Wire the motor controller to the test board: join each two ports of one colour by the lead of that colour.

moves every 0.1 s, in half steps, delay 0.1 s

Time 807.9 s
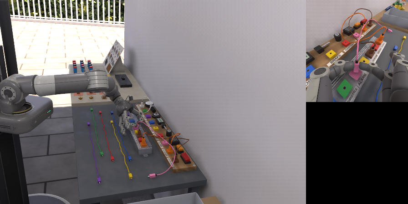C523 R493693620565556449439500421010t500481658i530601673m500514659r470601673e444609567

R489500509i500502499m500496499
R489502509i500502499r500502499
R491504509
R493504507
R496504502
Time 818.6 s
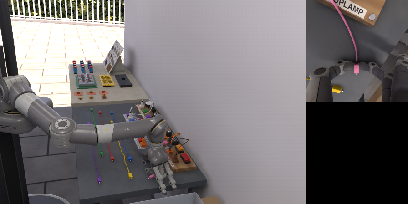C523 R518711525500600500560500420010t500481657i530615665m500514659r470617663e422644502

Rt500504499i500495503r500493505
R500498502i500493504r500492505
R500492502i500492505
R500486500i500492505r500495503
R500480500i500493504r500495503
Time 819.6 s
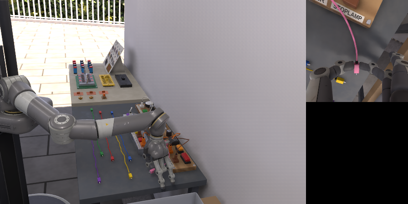C523 R518702525500600500560500420009t500482657i530599675m500514659r470601674e422639501

R500492500i500498501r500498501
hold
hold
hold
R498482502
R498458502500502500500
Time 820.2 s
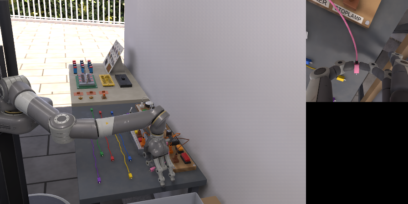C523 R518700525500600500560500420009t500482657i530597676m500514659r470599675e422638501

R496432504500504500500
R495414509502508498500e501450492
R493396515503516494500e488446483
R490384521507524489500e483442476
R487380531510528483500e471440469
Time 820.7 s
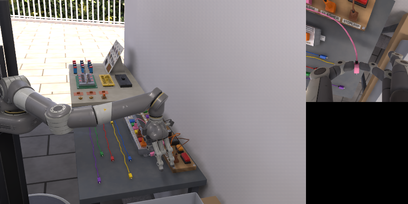C523 R517677528504600502552499415009t500482657i530597676m500514659r470599675e421626498

R484384544514530477500e460446462
R483390554514530475500e465454469
R486392562511530473500e472456479
R491394567509530471500e477446488
R495396569507530471500e486442499
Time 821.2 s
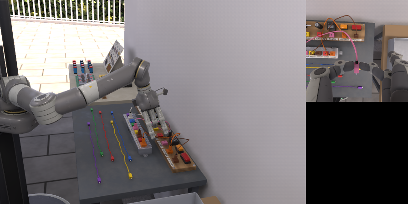C523 R514645542530595507525499403009t500482657i530597676m500514659r470599675e412611490

R508402576505530471500e500438516
R524414582505532469500e515440533
R552440581503532470500e537454553
R578470575499530470500e553474565
R590520557497530468500e554502561
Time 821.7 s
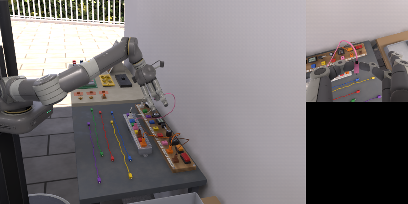C523 R522622563556583496494500400009t500482657i530597676m500514659r470599675e415595497

R584564540495530468500e551530551
R554596537495530468500e544540542
R524616544493526469500e538542538
R507622550491518473500e538552540
R501624548492510479500e536560539
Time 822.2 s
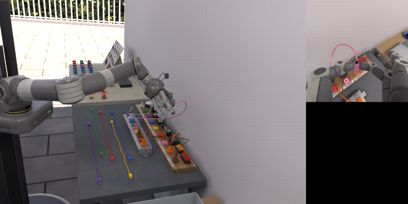C523 R538644576573563475467500405009t500482657i530597676m500514659r470599675e429600512

R498624544495504486500e532566537
R498622540e525564534
R500616536500500498500e521560534
R499608530e517560530
R500588520
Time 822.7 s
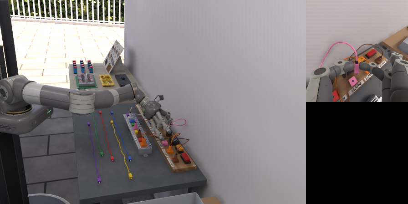C523 R538677588577556470464500407009t500482657i530597676m500514659r470599675e437617523

R501566510
R500548504
R502532502e500524504
R502516500e500516502
hold
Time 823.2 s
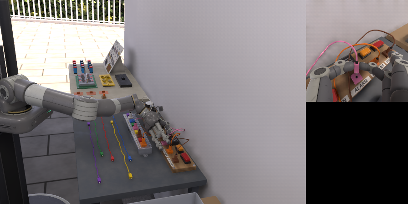C523 R539692590577556470464500407009t500482657i530597676m500514659r470599675e439627527

hold
R500498498
hold
hold
hold
R498510500
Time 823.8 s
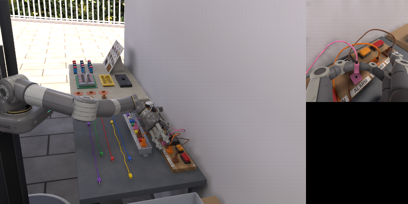C523 R539692589577556470464500407009t500482657i530597676m500514659r470599675e439627527

R496518500t500502499i500499500m500494497r500499500
R496520500m500495498
R496516500
R496512500i500501499m500496498r500499500
R496508500i500503498r500501499
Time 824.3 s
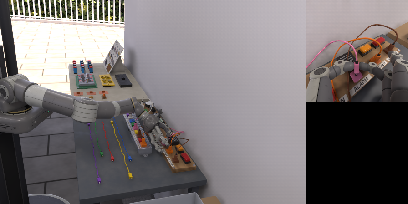C523 R538696590578556470464500407010t500481657i530596676m500514660r470598675e439629527

R494504501502498504500i500504498r500502499
R492502503503496508500i500504498r500504498
R490500505503492512500i500504498r500504498
R488500505506490516500i500503498m500496499
R488500503506488518500i500503498r500503498
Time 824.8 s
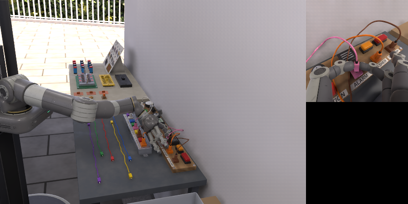C523 R536697591575562475468500405010t500481657i530601673m500514659r470601673e438628525

R490500503506488518500e492496481
R490502503506488518500i500502499r500502499
R490504501506488518500
R492502501504490516500
R494502501503494512500
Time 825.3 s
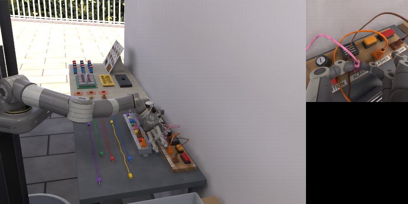C523 R533698592566574486479500402010t500481657i530604671m500515660r470604671e436625520

R500502498
R504502498
hold
R502502498
hold
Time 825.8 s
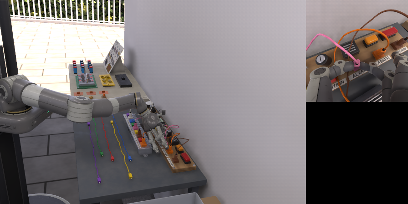C523 R533698591563577488481501402010t500481657i530604671m500515660r470604672e435625519

hold
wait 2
Rt500504499i500502499m500493496r500502499
Rt500511495i500504498m500482489r500504498
R502502498t500518490i500501500m500472480r500501499
R502504496t500521487i500496502m500467475r500496502
